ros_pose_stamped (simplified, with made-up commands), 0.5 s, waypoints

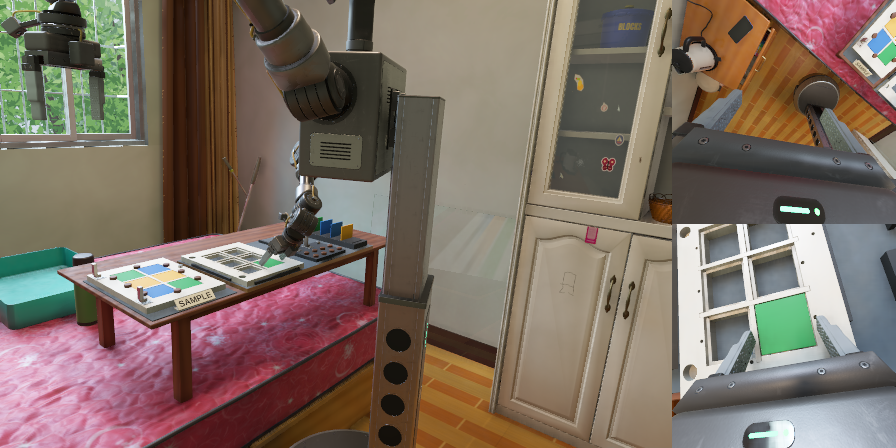R 380 -255 829, 61 -24 -75, -37 -93 0, 86. L 420 506 1311, 0 0 -100, 0 -100 0, 110. Base. Camera -243 1154 1337, 27 -93 -24, -96 -29 5
right_pose: {position: {x: 0.3804, y: -0.2551, z: 0.8289}, orientation: {x: 0.919, y: -0.178, z: 0.345, w: 0.066}}
right_gripper: {position: 0.0858}
left_pose: {position: {x: 0.4203, y: 0.5064, z: 1.3111}, orientation: {x: 1.000, y: 0.000, z: 0.000, w: 0.000}}
left_gripper: {position: 0.1100}
base: {forward: 0.0000, left: 0.0000, turn_left: 0.000}

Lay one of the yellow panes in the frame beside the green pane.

right_pose: {position: {x: 0.3804, y: -0.2551, z: 0.8369}, orientation: {x: 0.919, y: -0.183, z: 0.342, w: 0.066}}
right_gripper: {position: 0.0918}
left_pose: {position: {x: 0.4200, y: 0.5061, z: 1.3113}, orientation: {x: 1.000, y: 0.000, z: 0.000, w: 0.000}}
base: {forward: 0.0001, left: 0.0000, turn_left: 0.001}
